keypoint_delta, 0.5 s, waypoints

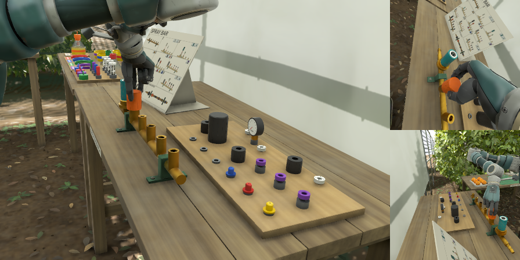R -164 244 948, 0 100 -1, 14 1 99, 34, tips 15 22 124, 24 70 125, 6 71 125, -10 43 56, -22 42 51. Base. Camera 369, 1 34 94, 100 -4 0

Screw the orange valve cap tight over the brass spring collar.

R501501500473501540530500461t502514497i498493499m500491497r499500500l501499501 B500500500
